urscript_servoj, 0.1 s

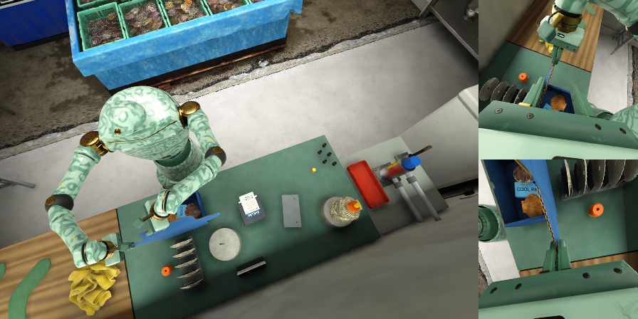R joints 121 30 -85 65 -112 121 -92, 633 -178 210, -1 26 -96, 100 1 -1, 2. L joints 120 13 -64 67 -102 97 -49, 600 -50 335, 10 -68 -72, -99 -15 0, 50. Torso joints 176. Base. Camera 783 290 1225, -33 9 -94, 33 94 -3
servoj([2.1180, 0.5273, -1.4872, 1.1396, -1.9512, 2.1051, -1.6140]) # right
rq_move(250) # right
servoj([2.0929, 0.2203, -1.1202, 1.1684, -1.7734, 1.6866, -0.8633]) # left
rq_move(138) # left
set_torso([0.176])
set_base([0.000, 0.000, 0.0000])

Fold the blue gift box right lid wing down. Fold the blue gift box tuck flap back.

servoj([2.1084, 0.5241, -1.4898, 1.1334, -1.9525, 2.1014, -1.6120]) # right
rq_move(255) # right
servoj([2.0258, 0.2678, -1.0716, 1.3400, -1.8251, 1.6797, -0.7550]) # left
rq_move(139) # left
set_torso([0.180])
set_base([0.000, 0.000, 0.0001])
